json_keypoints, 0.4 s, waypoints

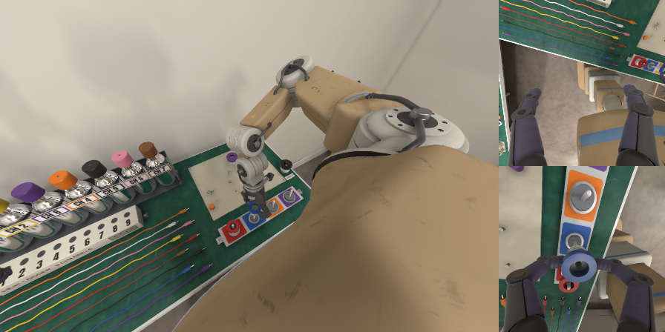R 216 -271 92, -13 3 -99, -98 13 13, 36, tips 0 -29 132, 0 23 129. L 294 183 448, 0 0 -100, 0 -100 0, 126, tips 0 75 146, 0 -74 147. Base. Head -49 51. Camera 68 -59 664, 41 -48 -77, -76 -65 0
{"right": {"points": [231.8, -274.4, 211.3, 243.9, -274.8, 88.7, 189.1, -267.3, 96.0], "thumb": [0.0, -29.4, 131.6], "index": [0.0, 23.0, 129.4]}, "left": {"points": [294.6, 183.1, 568.0, 294.4, 110.0, 448.0, 294.3, 256.1, 448.0], "thumb": [0.0, 74.6, 146.0], "index": [0.0, -74.0, 146.6]}, "base": [0.0, 0.0, 0.000], "head": [-0.861, 0.883]}

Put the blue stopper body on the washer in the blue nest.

{"right": {"points": [232.2, -274.2, 187.3, 236.4, -274.0, 65.6, 196.3, -268.4, 71.1], "thumb": [0.0, -20.4, 128.7], "index": [0.0, 11.0, 125.2]}, "left": {"points": [294.4, 183.2, 568.0, 294.3, 110.0, 448.0, 294.2, 256.1, 447.9]}}
